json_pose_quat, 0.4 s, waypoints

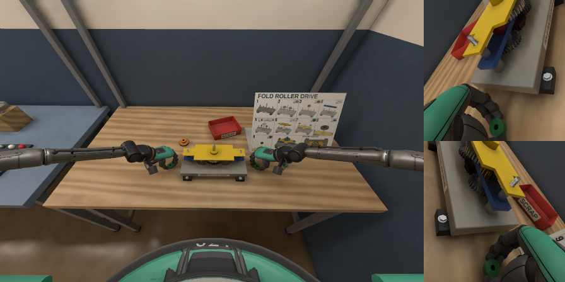R 450 -218 16, -1 2 -100, 70 71 1, 19, tips 14 29 124, 24 63 126, 6 64 125, -11 43 56, -22 42 51. L 456 201 16, 1 2 -100, -70 71 0, 20, tips 14 -28 125, 24 -63 125, 6 -63 125, -10 -42 56, -22 -42 51. Base. Head 0 47. Camera 89 0 606, 66 0 -75, 0 -100 0
{"right": {"position": [0.450, -0.218, 0.016], "rotation": [0.006, -0.381, -0.925, -0.006], "gripper": 0.019, "thumb": [0.014, 0.029, 0.124], "index": [0.024, 0.063, 0.126], "middle": [0.006, 0.064, 0.125], "ring": [-0.011, 0.043, 0.056], "little": [-0.022, 0.042, 0.051]}, "left": {"position": [0.456, 0.201, 0.016], "rotation": [0.009, -0.380, 0.925, 0.005], "gripper": 0.020, "thumb": [0.014, -0.028, 0.125], "index": [0.024, -0.063, 0.125], "middle": [0.006, -0.063, 0.125], "ring": [-0.010, -0.042, 0.056], "little": [-0.022, -0.042, 0.051]}, "base": [0.000, 0.000, 0.000], "head": [0.001, 0.821]}

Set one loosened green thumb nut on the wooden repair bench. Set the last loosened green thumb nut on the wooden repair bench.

{"right": {"position": [0.450, -0.219, 0.012], "rotation": [0.006, -0.381, -0.925, -0.005], "gripper": 0.004, "thumb": [0.016, 0.047, 0.119], "index": [0.022, 0.051, 0.122], "middle": [0.005, 0.056, 0.122], "little": [-0.022, 0.041, 0.052]}, "left": {"position": [0.456, 0.202, 0.015], "rotation": [0.008, -0.381, 0.924, 0.005], "gripper": 0.005, "thumb": [0.016, -0.046, 0.119], "index": [0.023, -0.056, 0.123], "middle": [0.006, -0.055, 0.122], "ring": [-0.010, -0.043, 0.056], "little": [-0.021, -0.041, 0.052]}, "head": [0.001, 0.819]}
